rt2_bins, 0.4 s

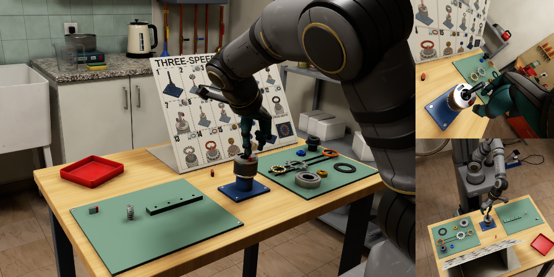R 459 -60 110, 1 -1 -100, 15 -99 1, 14, tips 13 21 105, 13 58 105, 6 37 62. Base. Camera -116 465 422, 77 -54 -36, -56 -83 3

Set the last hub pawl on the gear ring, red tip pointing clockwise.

0 118 129 139 129 128 185 209 128 128 128 128 128 128 128 128 128 128 128 128
